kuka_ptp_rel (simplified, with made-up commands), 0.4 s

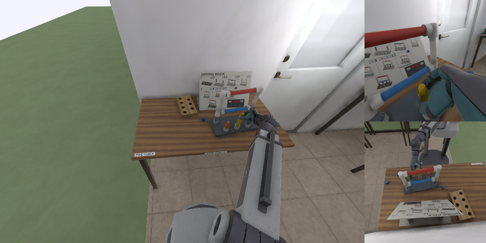R joints 22 88 32 32 -42 17, 702 -143 144, 42 55 -72, 78 -62 -2, 33, tips 15 23 122, 24 71 123, 7 71 123, -8 30 72, -18 31 65. Torso joints 561. Base. Camera 32 180 776, 67 8 -74, 12 -99 0

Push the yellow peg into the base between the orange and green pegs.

PTP_REL {A1 -0.06, A2 0.92, A3 2.6, A4 0.33, A5 -1.24, A6 -0.48}
GRIP(38.8)
SET_thumb({thumb_x 0.1, thumb_y -3.5, thumb_z 0.6})
SET_index({index_x -1.0, index_y 3.6, index_z 0.0})
SET_middle({middle_x 0.0, middle_y 5.0, middle_z 0.1})
SET_ring({ring_x -1.0, ring_y 1.3, ring_z 4.2})
SET_little({little_x -0.7, little_y 1.0, little_z 2.5})
